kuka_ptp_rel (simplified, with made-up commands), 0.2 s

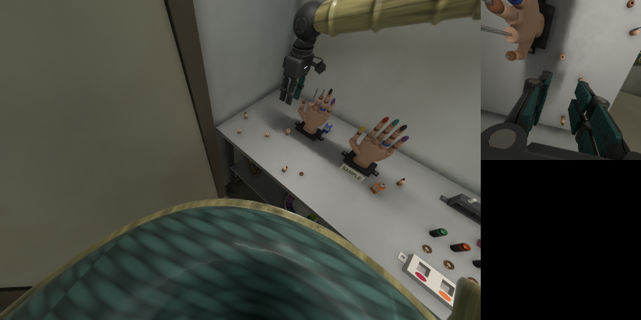R joints 123 13 59 95 -57 -69 0, 721 91 956, 0 -1 -100, -92 39 0, 36. Torso joints 531. Camera 115 29 1367, 51 23 -83, 41 -91 0

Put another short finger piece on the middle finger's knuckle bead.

PTP_REL {A1 -1.57, A2 -2.72, A3 -0.70, A4 0.95, A5 -1.27, A6 3.03, A7 3.18}
